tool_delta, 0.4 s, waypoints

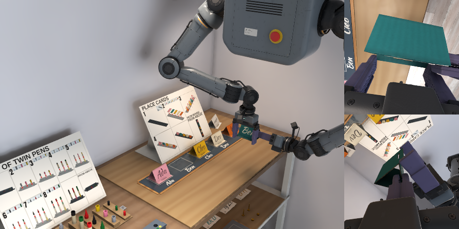R 401 787 1500, -76 0 65, -57 -48 -66, 5. L 337 809 1508, 0 100 0, 76 0 -65, 89. Base. Camera 1004, 0 42 91, 100 -1 0

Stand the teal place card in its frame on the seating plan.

R501502472500500500511 L489499502500501500494 B500500500
